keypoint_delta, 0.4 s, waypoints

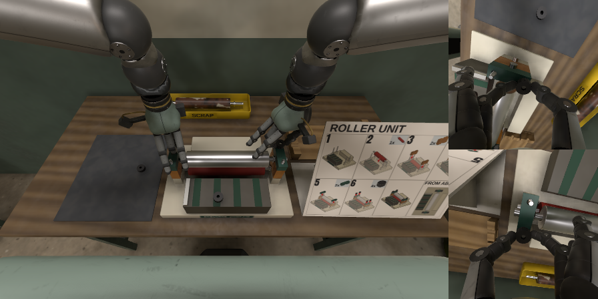R 163 422 319, 0 100 -1, -96 0 -27, 22, tips 0 -20 144, 23 86 141, 0 19 146, -23 88 141. L -147 423 318, -1 100 0, -27 0 96, 22, tips 0 21 145, 23 -86 142, 0 -18 146, -23 -88 140. Base. Head 0 55. Camera 558, 0 82 57, 100 0 0

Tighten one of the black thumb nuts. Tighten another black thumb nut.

R500500500482500475518500527t500508497i500494503m500486495r500495502 L500500500526500483474499518t500492498i500504502m500512496r500510505 B500500500
